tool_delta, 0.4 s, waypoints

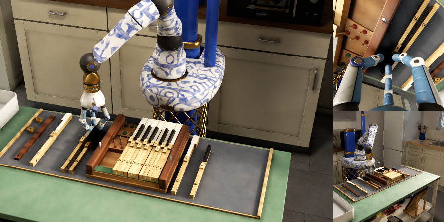R -262 1089 1550, 0 100 -9, -96 2 29, 24, tips 0 -21 146, 17 10 146, -17 10 146. Base. Camera 1197, 0 55 83, 100 -1 0

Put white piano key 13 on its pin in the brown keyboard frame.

R504662507497491500501t500500500i501500500m500501500 B500500500
